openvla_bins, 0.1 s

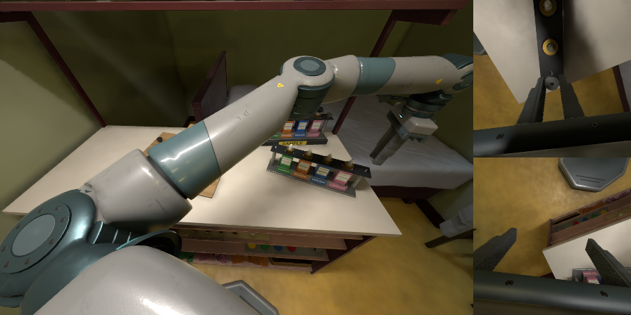R 448 157 261, 0 72 70, -83 -39 40, 128. L 471 1 529, 0 72 70, 32 -66 68, 24. Base. Head 34 44. Camera 554, 0 -72 -70

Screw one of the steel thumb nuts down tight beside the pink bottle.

128 128 128 128 128 128 255 128 132 132 128 128 128 1 128 128 128 128 128
